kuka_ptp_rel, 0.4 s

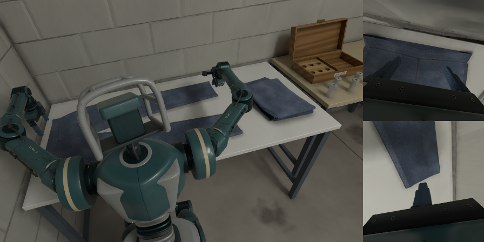R joints 99 54 -102 52 -80 54 -95, 669 -496 901, 59 1 -81, 81 3 59, 0. L joints 112 46 -121 46 111 -90 83, 562 484 918, 0 0 -100, 100 -4 0, 110. Torso joints 268. Base. Camera -443 -70 1673, 73 -13 -67, -24 -97 -7

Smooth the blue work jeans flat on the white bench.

R: PTP_REL {A1 -0.84, A2 -0.19, A3 0.01, A4 -0.22, A5 -0.13, A6 -1.50, A7 1.36}
L: PTP_REL {A1 -0.98, A2 -0.25, A3 0.19, A4 -1.13, A5 0.22, A6 0.34, A7 1.29}
